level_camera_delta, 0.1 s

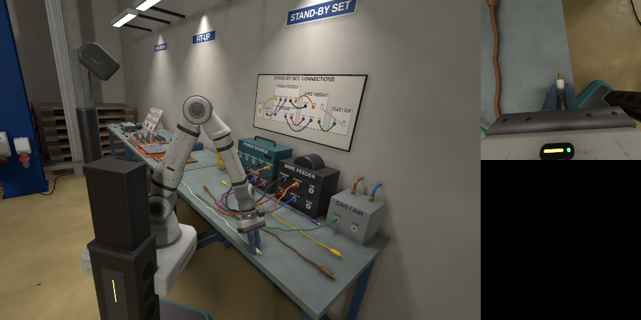R 106 600 721, 27 89 -38, -81 -1 -59, 15. Base. Camera 616, 2 31 95, 100 -7 0

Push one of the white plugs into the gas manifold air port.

R500498500500500500485 B500500500
